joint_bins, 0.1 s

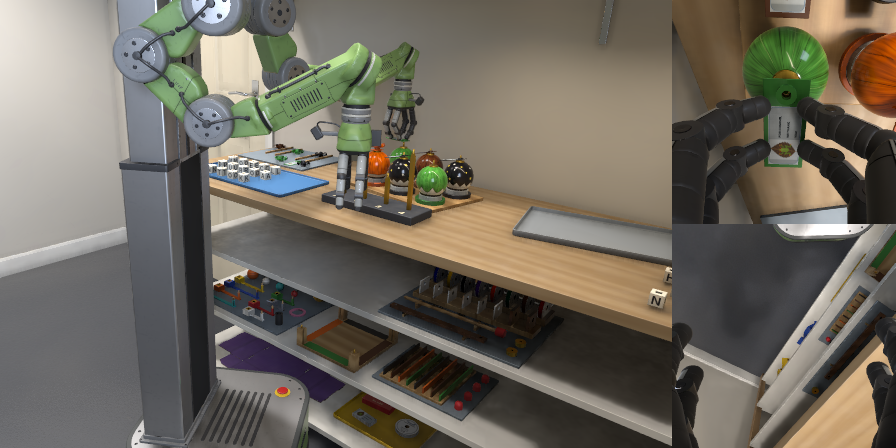R joints -6 -56 89 85 106 163 22, 350 -169 160, 0 0 -100, 0 100 0, 126, tips 18 -74 147, 18 74 147, -18 74 147, -18 -74 147. L joints 47 22 48 41 123 143 122, 440 590 156, 0 0 -100, -70 -72 0, 18, tips 18 16 146, 18 -17 146, -18 -18 146, -18 19 146. Torso joints 751. Base. Camera 435 -1280 478, -10 94 -33, 99 12 4

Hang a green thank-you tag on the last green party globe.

128 128 128 128 128 128 128 255 128 128 128 128 128 128 128 128 128 128 128 128 128 128 125 130 130 126 130 6 128 128 128 128 128 128 128 128 128 128 128 128 128 128 128 128
